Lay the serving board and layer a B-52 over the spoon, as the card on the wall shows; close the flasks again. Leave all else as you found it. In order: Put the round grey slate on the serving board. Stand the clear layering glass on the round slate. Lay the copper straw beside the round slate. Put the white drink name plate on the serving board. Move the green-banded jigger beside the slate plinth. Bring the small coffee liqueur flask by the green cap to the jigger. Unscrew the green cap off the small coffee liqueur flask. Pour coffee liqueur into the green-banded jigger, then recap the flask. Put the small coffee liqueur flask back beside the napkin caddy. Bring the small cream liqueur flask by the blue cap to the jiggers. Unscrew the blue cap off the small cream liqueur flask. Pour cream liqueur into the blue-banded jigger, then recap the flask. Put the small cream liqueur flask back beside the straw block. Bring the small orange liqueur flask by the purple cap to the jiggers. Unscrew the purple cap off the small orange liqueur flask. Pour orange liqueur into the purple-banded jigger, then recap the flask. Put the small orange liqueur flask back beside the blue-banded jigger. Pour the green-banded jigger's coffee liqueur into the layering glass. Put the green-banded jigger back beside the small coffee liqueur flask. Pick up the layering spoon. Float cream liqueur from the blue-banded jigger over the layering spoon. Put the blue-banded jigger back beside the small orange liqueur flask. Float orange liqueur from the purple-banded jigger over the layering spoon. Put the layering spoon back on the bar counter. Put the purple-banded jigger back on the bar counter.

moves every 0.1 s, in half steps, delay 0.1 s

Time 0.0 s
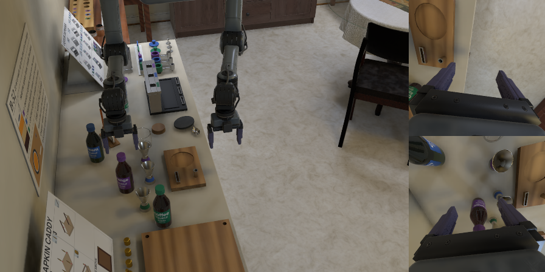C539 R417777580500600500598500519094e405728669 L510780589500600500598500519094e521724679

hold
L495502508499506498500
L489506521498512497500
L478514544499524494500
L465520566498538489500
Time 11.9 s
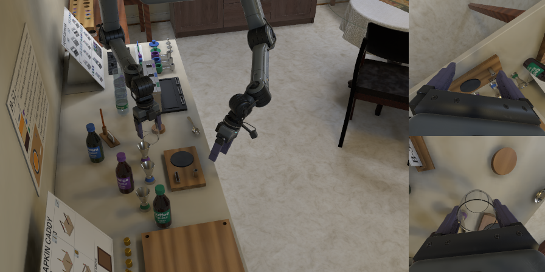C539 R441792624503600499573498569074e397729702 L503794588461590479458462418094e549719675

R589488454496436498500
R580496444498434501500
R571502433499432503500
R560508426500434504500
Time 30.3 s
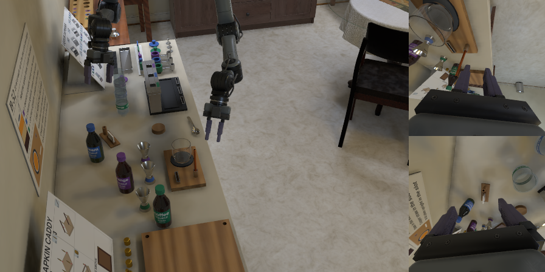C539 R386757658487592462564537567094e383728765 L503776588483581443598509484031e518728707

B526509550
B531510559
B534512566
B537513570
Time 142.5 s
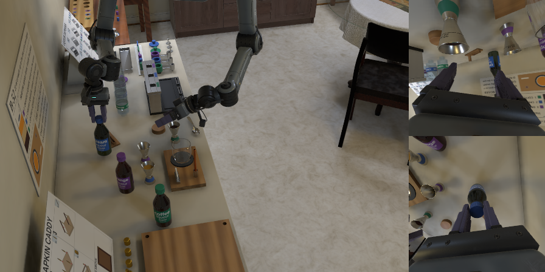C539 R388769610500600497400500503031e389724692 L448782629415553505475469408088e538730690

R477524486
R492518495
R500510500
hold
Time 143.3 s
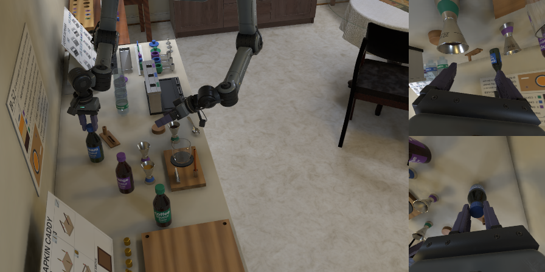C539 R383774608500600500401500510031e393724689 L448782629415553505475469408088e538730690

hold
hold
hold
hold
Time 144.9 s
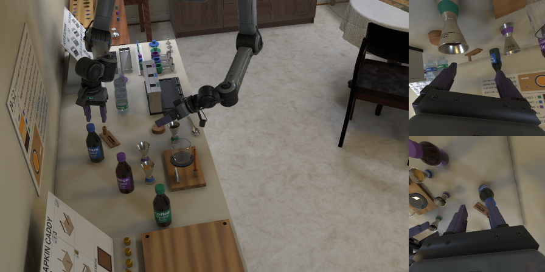C539 R397757597494600504400494503046e390718675 L448782629415553505475469408088e538730690

R556496419504468500500
R552506416501458497500 L500500500
R546514415499450494500
R544522419496442490500
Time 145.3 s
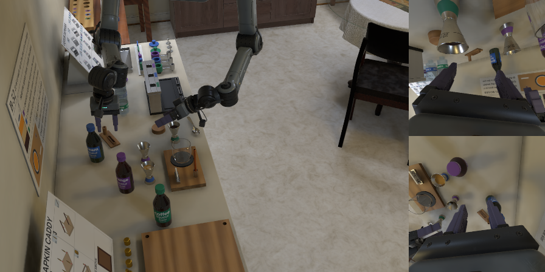C539 R409757579493600506403495476046e406710660 L448782629415553505475469408088e538730690

R544526426494438490500
R534522449494450490500
R522514470493468493500
R509510488496486498500
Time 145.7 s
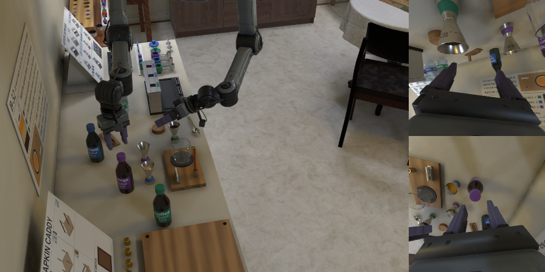C539 R417761565499600501420500440046e416703654 L448782629415553505475469408088e538730690

hold
R499500498499500498500
hold
R500500500
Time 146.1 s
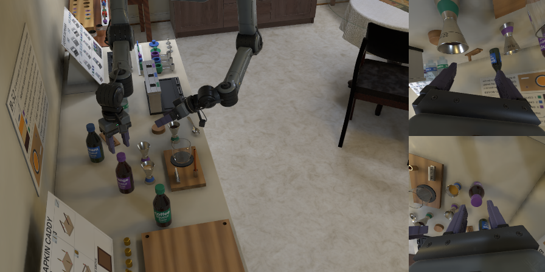C539 R418762564500600500422500437046e416703653 L448782629415553505475469408088e538730690

hold
R500510500
R501524502
R501540502
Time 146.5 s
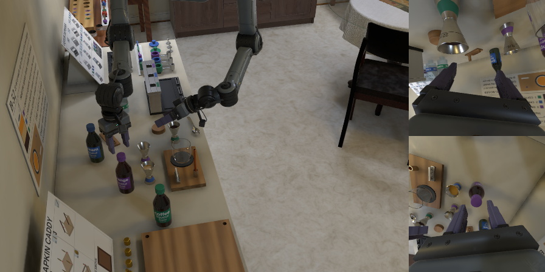C539 R418764564500600500422500437046e416703653 L448782629415553505475469408088e538730690

R503550501
R503542501
R501528502
R500514500
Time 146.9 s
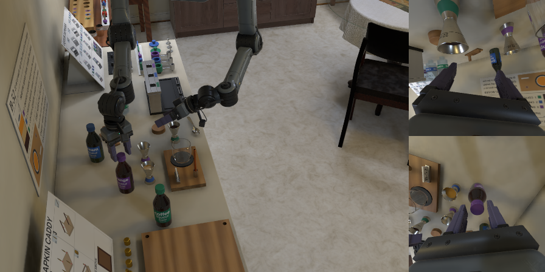C539 R419773565501600500422501437046e418702652 L448782629415553505475469408088e538730690

hold
hold
R500500500500500500474
hold
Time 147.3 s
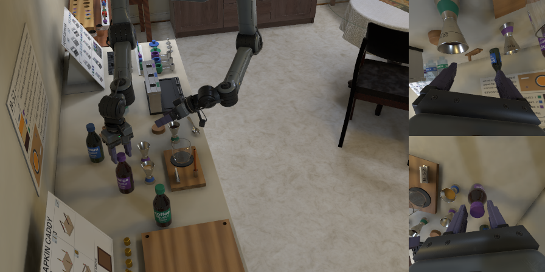C539 R419774565501600500422500437046e418702652 L448782629415553505475469408088e538730690

hold
hold
hold
hold
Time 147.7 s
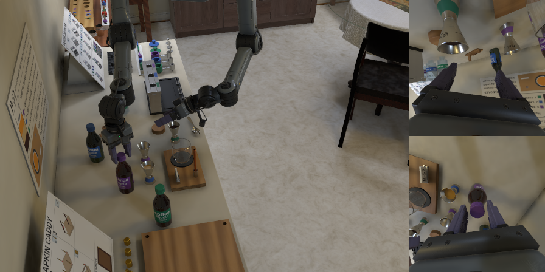C539 R419774565501600500422500437032e418701652 L448782629415553505475469408088e538730690

hold
hold
hold
hold
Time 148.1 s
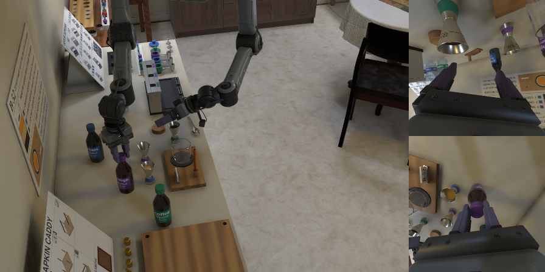C539 R419774565501600500422501437031e418701652 L448782629415553505475469408088e538730690

R500486500 L492496495488502500500
R499472506499500503500 L481492493473506502500
R496464531496506505500 L468488489454510502500
R495462561494512506500 L458486486436512499500
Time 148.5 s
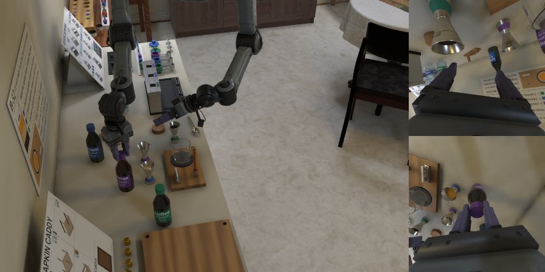C539 R418770566499600499422499438031e417706657 L445780628415552500473456415088e538730692

R498472585493516507500 L455486492428514497500e495496538
R499478590491518508500 L456488494422514496500e496496540
R497484594489520509500 L460490496420514493500e503496536
R497488594486520511500e420540587 L465494500422514487500e506496529
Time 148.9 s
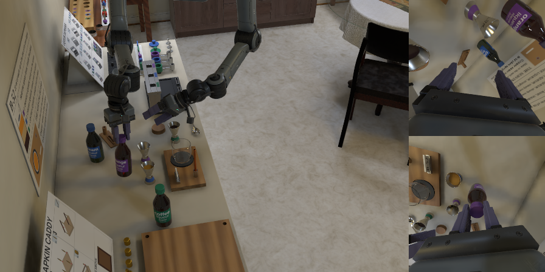C539 R418764584493599492415490448031e405720676 L435777626415549481463419455088e538729700

R497490594481520512500 L469496500422512484500e506496525
R495492592477522509500 L471500502423512482500e503496520
R495490588476520507500 L474502500424512479500e500498512
R496486578476516507500 L476502499422510475500e497498507
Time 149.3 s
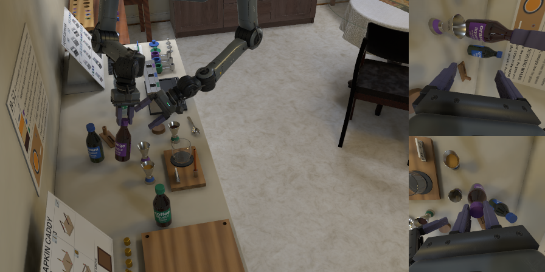C539 R418762606484596479409477465031e383723693 L428777626418543462450414511088e539729704

R495488557482512504500 L478504495422508473500e493500500
R495490534488508503500 L479506492426508471500e486502492
R498492513 L481506484426506468500e484506477
L479506478428504467500e490508445
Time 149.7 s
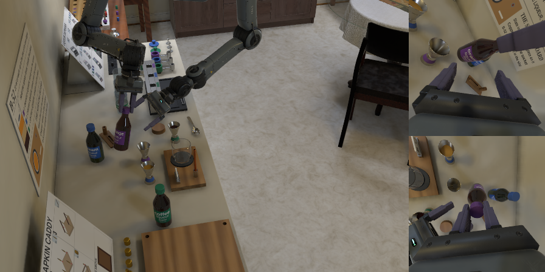C539 R417760617479593469408471475031e371718695 L423778625423533445437447557088e536729701

R498498497 L482508471431502465500e490508419
R498498497498500501500 L485506464435500467500e478504415
L487504471452498475500e474502434
L492502479472498485500e478500457
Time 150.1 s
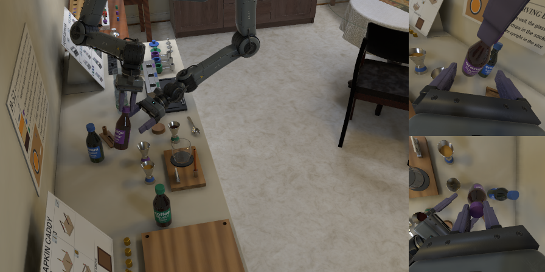C539 R417760617479593469408471475031e371718695 L419779618429520433431498572088e532730684

R500498500498500501500 L495500489488498491500
L500500496496500498500
hold
hold
